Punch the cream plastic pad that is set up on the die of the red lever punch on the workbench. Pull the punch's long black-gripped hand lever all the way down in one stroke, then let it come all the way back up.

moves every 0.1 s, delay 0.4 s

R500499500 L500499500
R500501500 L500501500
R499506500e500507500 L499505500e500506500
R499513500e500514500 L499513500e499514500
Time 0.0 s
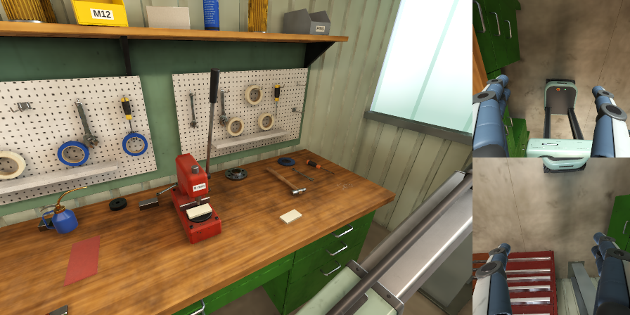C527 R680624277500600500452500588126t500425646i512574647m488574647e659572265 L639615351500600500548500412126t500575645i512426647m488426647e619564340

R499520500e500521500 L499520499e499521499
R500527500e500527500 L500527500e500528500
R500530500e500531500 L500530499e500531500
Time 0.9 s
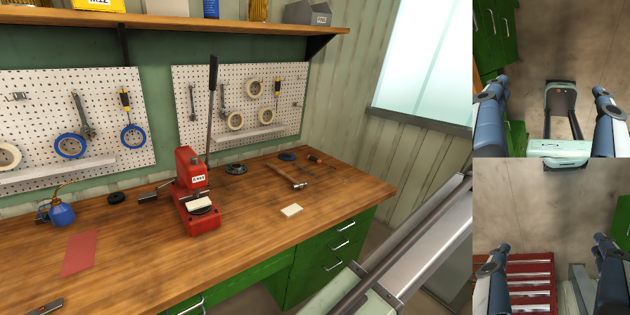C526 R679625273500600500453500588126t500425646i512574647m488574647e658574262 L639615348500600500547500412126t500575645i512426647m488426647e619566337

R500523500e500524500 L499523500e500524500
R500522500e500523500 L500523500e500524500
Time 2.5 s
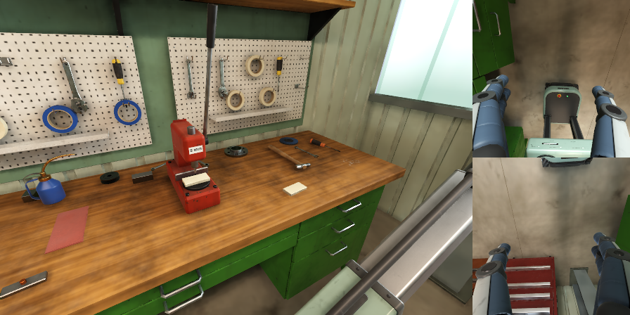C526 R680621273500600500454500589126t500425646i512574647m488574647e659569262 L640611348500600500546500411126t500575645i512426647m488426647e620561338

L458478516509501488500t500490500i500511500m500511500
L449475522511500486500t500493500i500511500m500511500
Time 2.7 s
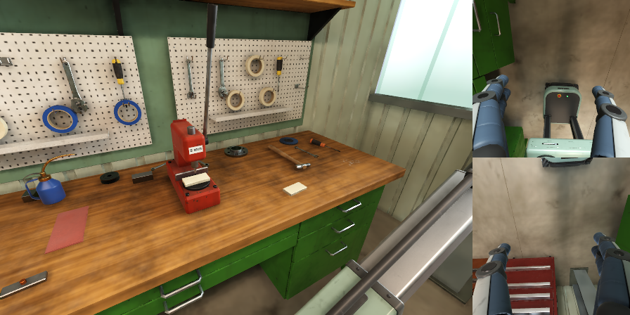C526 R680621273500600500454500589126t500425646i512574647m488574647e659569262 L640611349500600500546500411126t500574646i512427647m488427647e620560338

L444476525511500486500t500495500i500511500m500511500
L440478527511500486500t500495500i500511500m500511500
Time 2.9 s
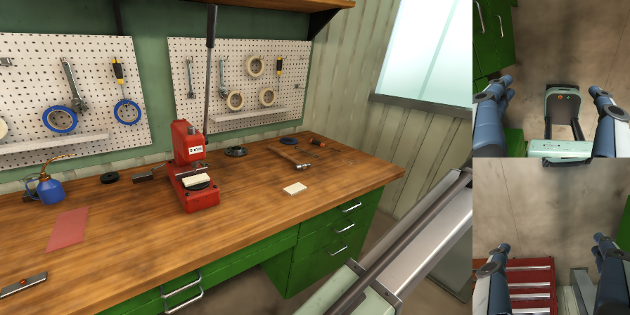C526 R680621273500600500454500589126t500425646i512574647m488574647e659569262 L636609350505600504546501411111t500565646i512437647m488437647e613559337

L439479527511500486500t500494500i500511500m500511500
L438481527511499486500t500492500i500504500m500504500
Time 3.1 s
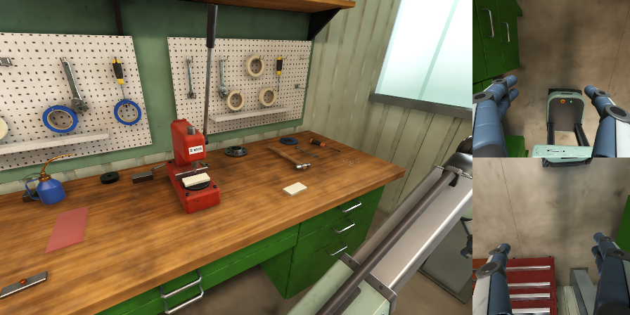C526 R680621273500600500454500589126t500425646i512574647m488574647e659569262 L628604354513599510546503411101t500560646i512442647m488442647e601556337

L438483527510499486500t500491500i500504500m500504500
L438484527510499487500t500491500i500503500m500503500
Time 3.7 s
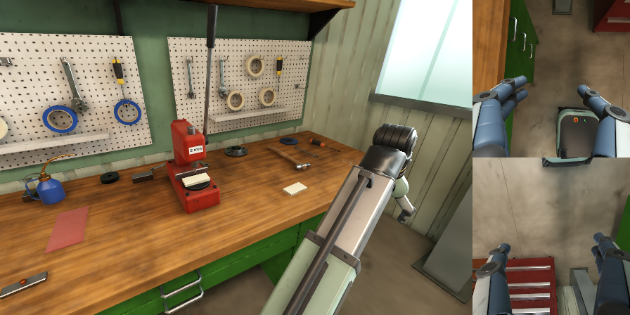C526 R680621273500600500454500589126t500425646i512574647m488574647e659569262 L597594369537589527548507412076t500548646i512455647m488455647e561555338

L437482521512497487500
L437481520512496487500
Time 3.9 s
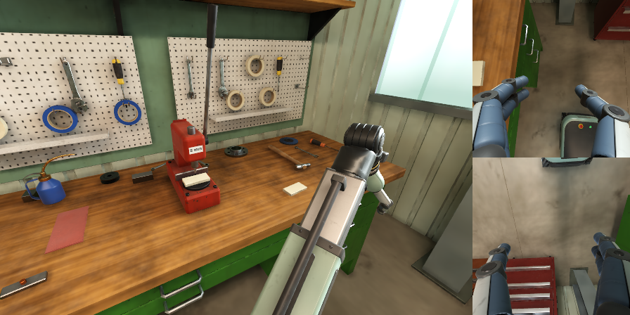C526 R680621273500600500454500589126t500425646i512574647m488574647e659569262 L587592374544584533549508413073t500548646i512458647m488458647e548556338

L438478519513496487500
L439476517513495487500
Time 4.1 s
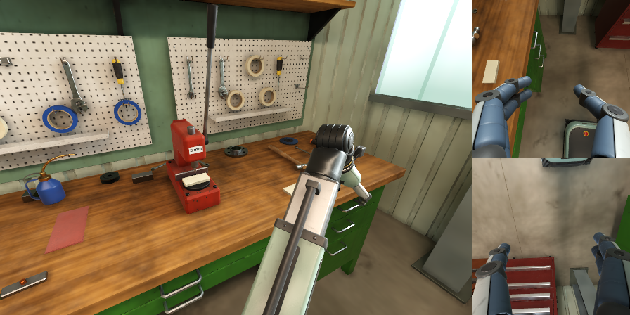C526 R680621273500600500454500589126t500425646i512574647m488574647e659569262 L576589378550578538551509415068t500544646i512459647m488459647e536558338

L439473516514495488500
L440471514515494488500
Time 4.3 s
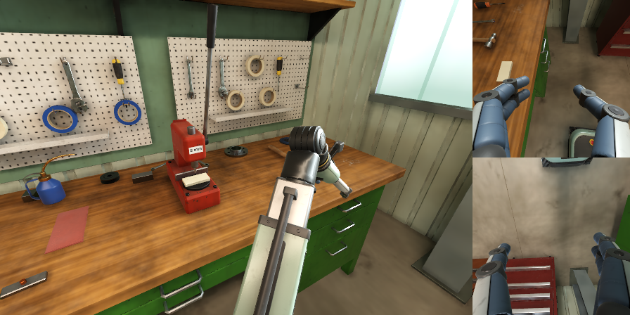C526 R680621273500600500454500589126t500425646i512574647m488574647e659569262 L565585382555570545554511416069t500544645i512458647m488458647e525559337

L441468513515494489500
L443466511516494489500
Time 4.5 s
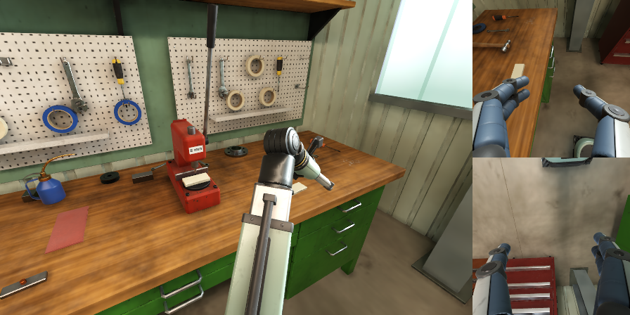C526 R680621273500600500454500589126t500425646i512574647m488574647e659569262 L555581385559562551557513419069t500544645i512458647m488458647e514561336

L444463509516494489500
L445462508516493489500
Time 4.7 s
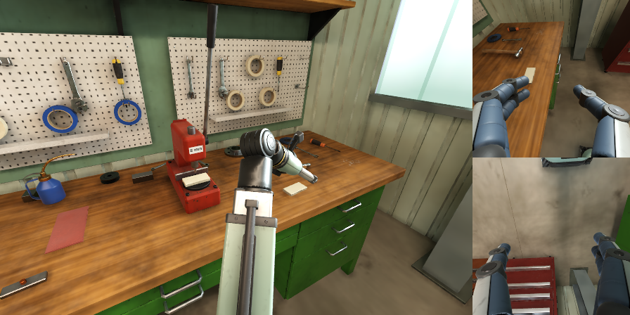C526 R680621273500600500454500589126t500425646i512574647m488574647e659569262 L544576388562553558560515422069t500544645i512457647m488457647e505561335

L446460507516493490500
L448458506516493491500
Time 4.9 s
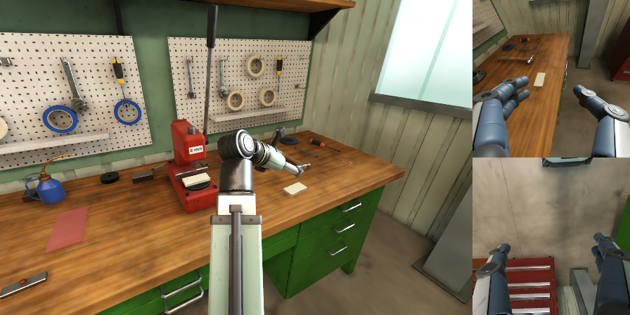C526 R680621273500600500454500589126t500425646i512574647m488574647e659569262 L534570390563543565564518425069t500544645i512457647m488457647e497562333

L449456505516493491500
L451455505515493491500
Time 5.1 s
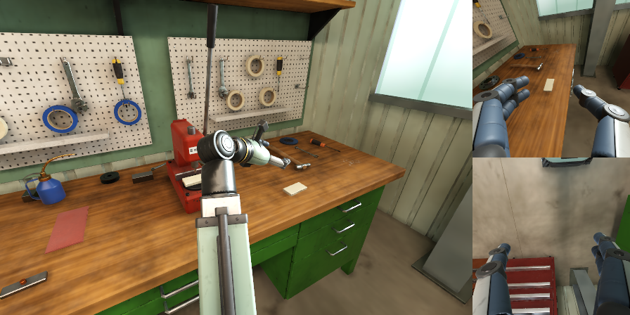C526 R680621273500600500454500589126t500425646i512574647m488574647e660569262 L524564392563533570568521430069t500544645i512457647m488457647e489562332

L452454506515493491500
L453452506515493492500
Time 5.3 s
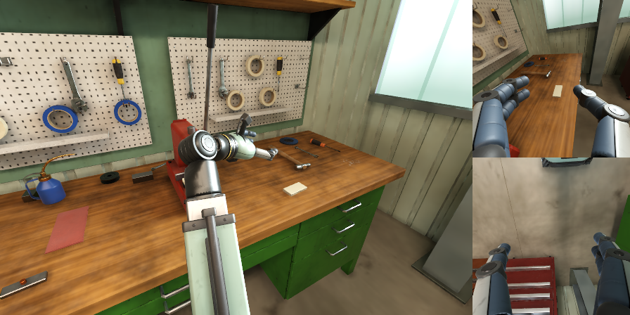C526 R680621273500600500454500589126t500425646i512574647m488574647e660569262 L515556393562522576572523435069t500544645i512457647m488457647e483561331

L455451507515493492500
L457449509514493491500
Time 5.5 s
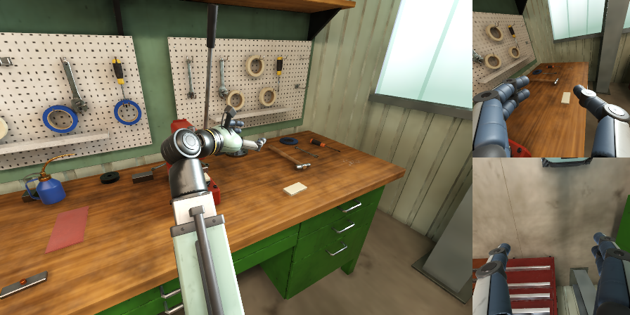C526 R680621273500600500454500589126t500425646i512574647m488574647e660569262 L506548394559512580576525440069t500544645i512457647m488457647e477559330

L460448512514494491500
L464446516513495491500
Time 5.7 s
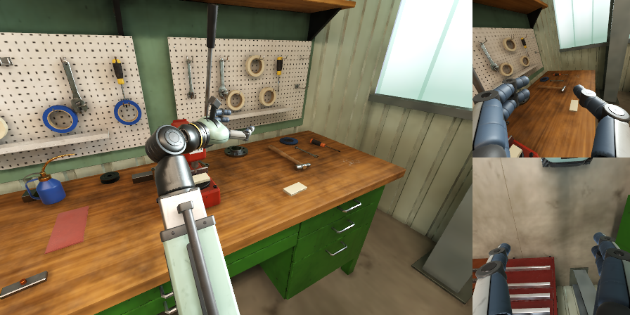C526 R680621273500600500454500589126t500425646i512574647m488574647e660569262 L498540395557502582579526445069t500544645i512457647m488457647e472557330

L469445520512496491500
L477449522510497492500
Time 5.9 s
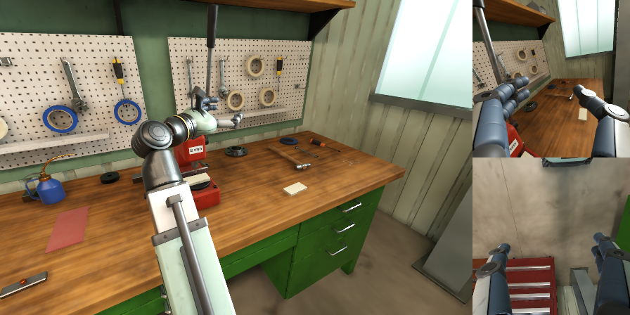C526 R680621273500600500454500589126t500425646i512574647m488574647e660569262 L490531397553493584583526450069t500544645i512457647m488457647e467554330

L485455523508497493500
L493466520505498495500
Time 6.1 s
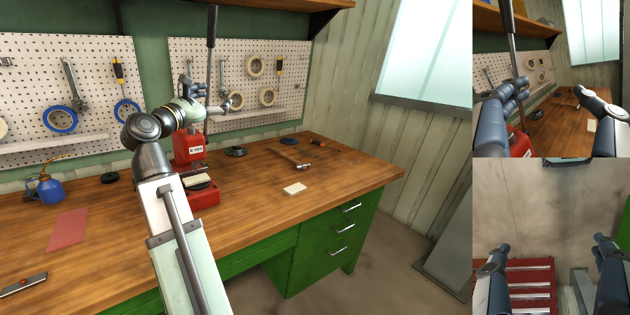C526 R680621273500600500454500589126t500425646i512574647m488574647e660569262 L484522399550483585586526455069t500544645i512457647m488457647e463550333

L498476515504499496500
L500487508
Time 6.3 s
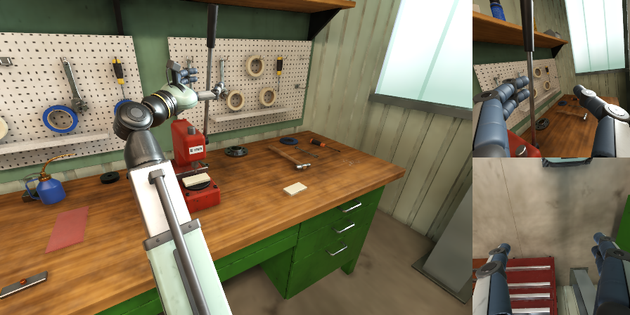C526 R680621273500600500454500589126t500425646i512574647m488574647e660569262 L479513403547476585588524458069t500544645i512457647m488457647e460545337

L501494503
hold
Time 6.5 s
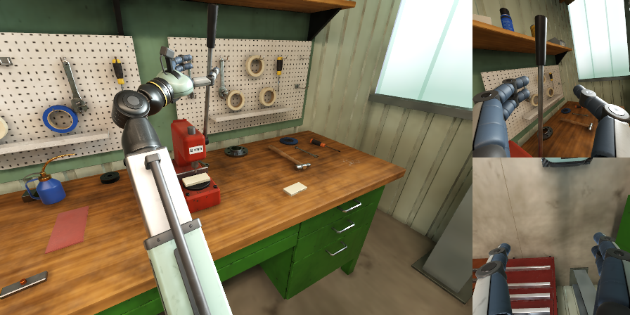C526 R680621273500600500454500589126t500425646i512574647m488574647e660569262 L477506407545471584589522460069t500544645i512457647m488457647e459541341

hold
hold
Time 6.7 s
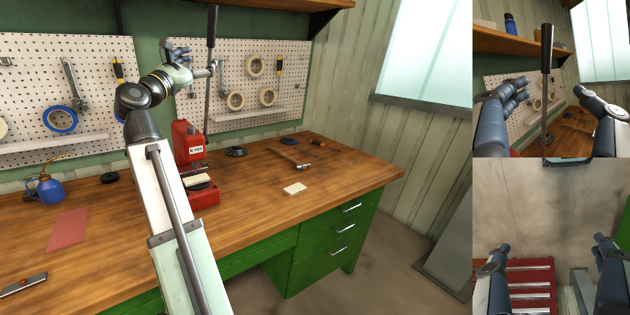C526 R680621273500600500454500589126t500425646i512574647m488574647e660569262 L477503409545469584589521461069t500544645i512457647m488457647e459540343

hold
hold
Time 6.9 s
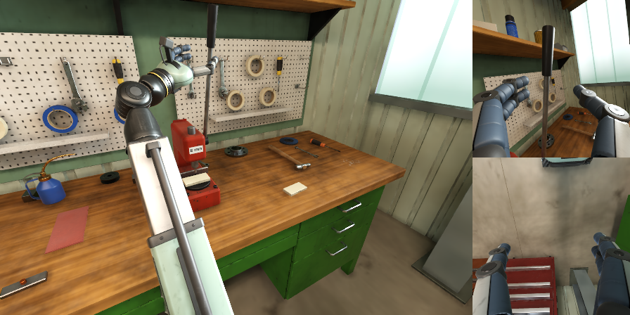C526 R680621273500600500454500589126t500425646i512574647m488574647e660569262 L477503409544468584589521461069t500544645i512457647m488457647e459540343

L501498499
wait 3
L502496507500501500500t500495500i500505500m500505500
L503493515500502500500
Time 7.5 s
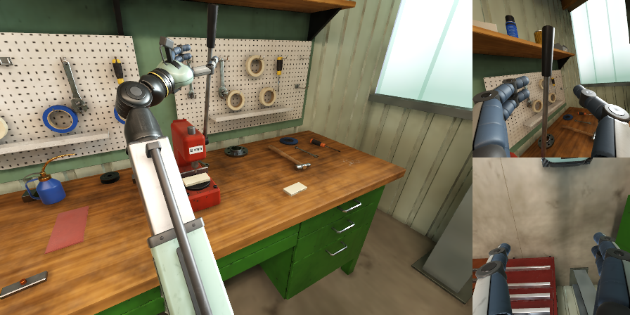C526 R680621273500600500454500589126t500425646i512574647m488574647e660569262 L477503409544468584589521461069t500544645i512457647m488457647e459540343

L505490525500504500500t500495500i500505500m500505500
L507487531500506500500t500495500i500505500m500505500
L512481531500507501500t500495500i500505500m500505500
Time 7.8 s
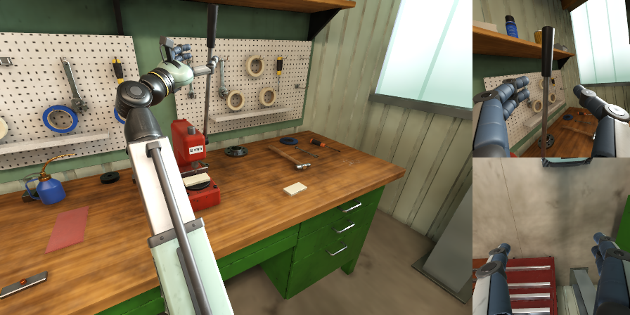C526 R680621273500600500454500589126t500425646i512574647m488574647e660569262 L477502409544468584589521461069t500544645i512457647m488457647e459539343

L516475528501507501500t500495500i500505500m500505500
L520470523501507501500t500495500i500505500m500505500
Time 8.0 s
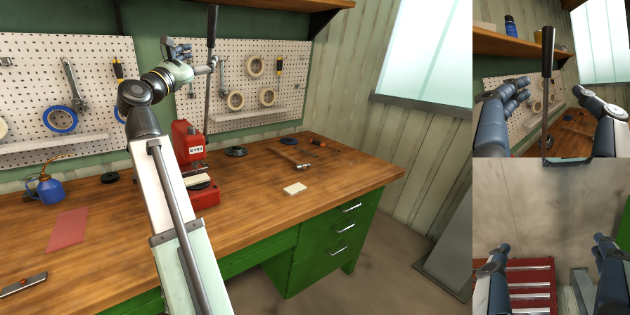C526 R680621273500600500454500589126t500425646i512574647m488574647e660569262 L477501412546468583589521459062t500540645i512461647m488461647e459538347

L522469521501507500500t500495500i500505500m500505500
L522470519500507501500t500495500i500505500m500505500
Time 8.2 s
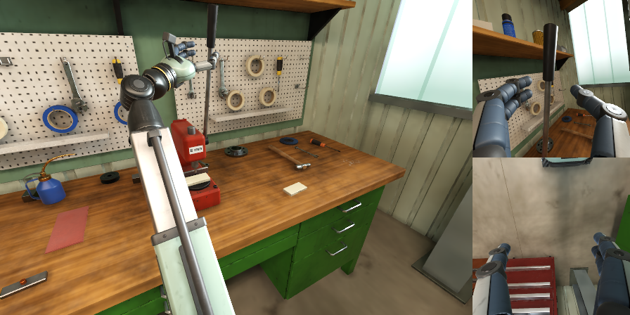C526 R680621273500600500454500589126t500425646i512574647m488574647e660569262 L479499418549468581587521456057t500538645i512463647m488463647e458535354

L522471518500506501500t500495500i500505500m500505500
L519475515500505501500t500495500i500505500m500505500
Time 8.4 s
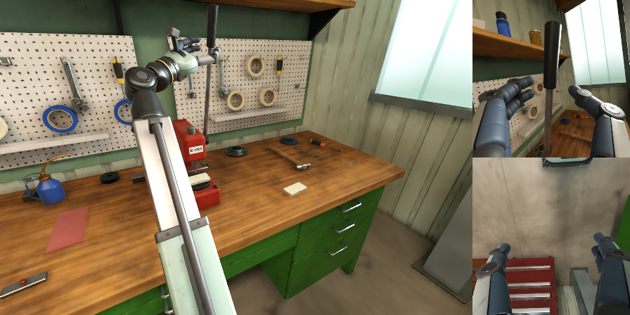C526 R680621273500600500454500589126t500425646i512574647m488574647e660569262 L482495422552468579585522453052t500535645i512466647m488466647e458530359

L516481511501504500500t500495500i500506500m500506500
L509489506t500495500i500506500m500506500
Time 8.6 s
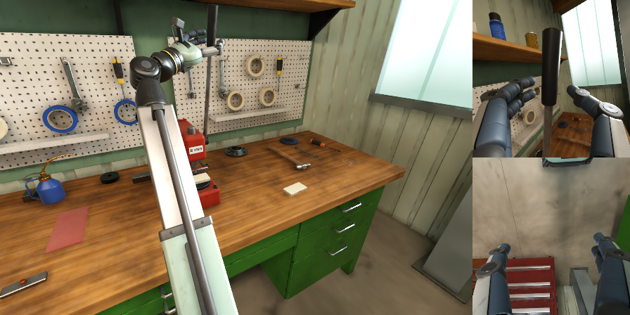C526 R680621273500600500454500589126t500425646i512574647m488574647e660569262 L485490426556468577583522449046t500532645i512469647m488469647e459525364

L505494502t500495500i500506500m500506500
Lt500496500i500506500m500506500
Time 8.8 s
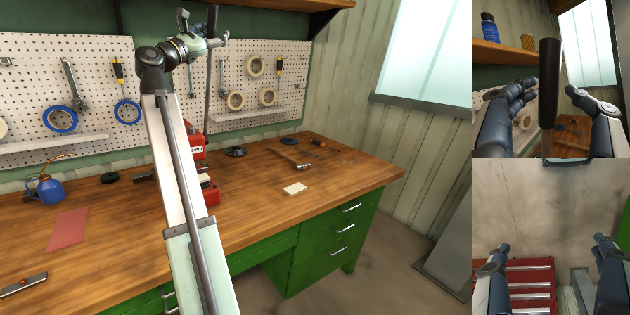C526 R680621273500600500454500589126t500425646i512574647m488574647e659569262 L489485429559469575581523446041t500529645i512472647m488472647e461520368

Lt500496500i500506500m500506500
Lt500496500i500506500m500506500
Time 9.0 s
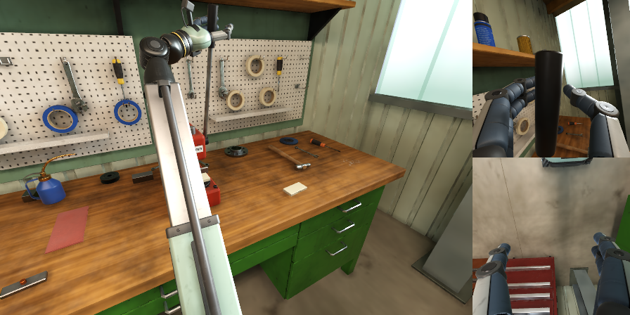C526 R680621273500600500454500589126t500425646i512574647m488574647e659569262 L492482431561469573580523444034t500526645i512475647m488475647e462518370

L501500499t500496500i500506500m500506500
L504501493501502501500t500496501i500506500m500506500
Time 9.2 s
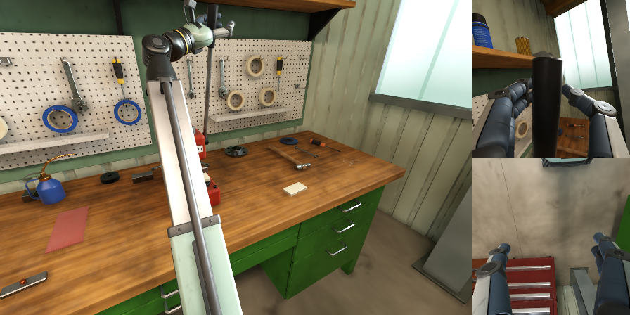C526 R680621273500600500454500589126t500425646i512574647m488574647e659569262 L492481431561468573579523444028t500523645i512478647m488478647e462518370

L509504484503504503500t500496501i500506500m500506500
L517508472507507506500t500495500i500506500m500506500
